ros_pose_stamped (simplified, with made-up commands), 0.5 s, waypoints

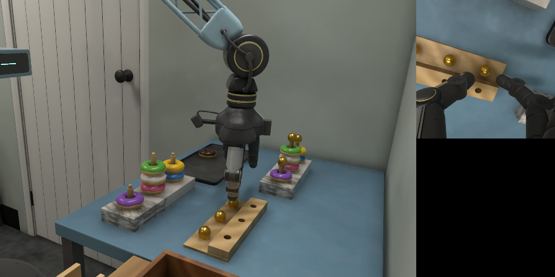R 878 39 63, 0 1 -100, -9 100 1, 34, tips 0 -30 176, 30 125 157, 0 27 178, -30 120 161. Camera 1001 -639 367, -26 92 -28, 96 28 5
pose: {position: {x: 0.8780, y: 0.0387, z: 0.0627}, orientation: {x: 0.043, y: -0.999, z: -0.007, w: 0.000}}
gripper: {position: 0.0341}
thumb: {thumb_x: 0.0000, thumb_y: -0.0300, thumb_z: 0.1761}
index: {index_x: 0.0303, index_y: 0.1245, index_z: 0.1572}
middle: {middle_x: 0.0000, middle_y: 0.0274, middle_z: 0.1778}
ring: {ring_x: -0.0303, ring_y: 0.1199, ring_z: 0.1613}

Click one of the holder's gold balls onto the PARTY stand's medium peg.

pose: {position: {x: 0.8785, y: 0.0367, z: 0.0447}, orientation: {x: 0.043, y: -0.999, z: -0.007, w: 0.000}}
gripper: {position: 0.0345}
thumb: {thumb_x: 0.0000, thumb_y: -0.0301, thumb_z: 0.1754}
index: {index_x: 0.0303, index_y: 0.1248, index_z: 0.1567}
middle: {middle_x: 0.0000, middle_y: 0.0283, middle_z: 0.1776}
ring: {ring_x: -0.0303, ring_y: 0.1234, ring_z: 0.1576}
